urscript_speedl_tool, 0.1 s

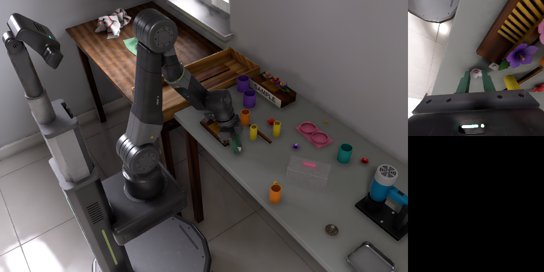R 77 1048 1039, 29 95 -11, 35 0 94, 27. Base. Camera 1068, -3 69 73, 100 5 0

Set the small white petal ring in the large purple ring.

speedl(in_tool([-0.015, 0.004, -0.052, -0.04, 0.00, -0.12]), a=5)
rq_move(205)
set_base([0.000, 0.000, 0.00])
